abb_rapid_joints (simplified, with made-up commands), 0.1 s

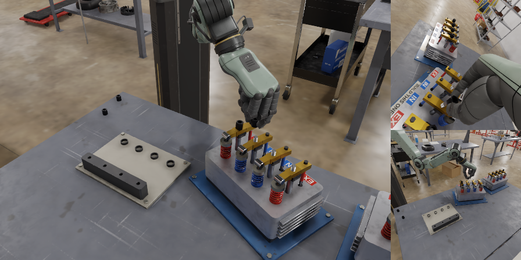R joints 30 36 86 23 -90 -32, 707 -248 236, 2 1 -100, 99 16 2, 3, tips 19 41 148, 21 72 150, 9 54 76, -13 52 67. Torso joints 758. Base. Camera 1205 -687 703, -69 39 -61, 50 87 -1
MoveAbsJ [29.9,36.0,85.6,23.3,-90.2,-32.2], v10, fine, tool0;
g_MoveTo 2.9;
Set_thumb [19.2,41.2,148.3];
Set_index [21.2,72.2,149.6];
Set_middle [8.5,54.1,76.0];
Set_ring [-13.5,52.0,67.1];
Set_torso [757.9];
Set_base [0.0,0.0,0.0];

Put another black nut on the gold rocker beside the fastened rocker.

MoveAbsJ [29.5,35.5,83.4,23.1,-86.8,-33.1], v150, fine, tool0;
g_MoveTo 0.0;
Set_thumb [20.5,50.1,146.1];
Set_index [23.0,63.4,147.1];
Set_middle [8.5,54.1,75.9];
Set_ring [-13.5,52.1,67.1];
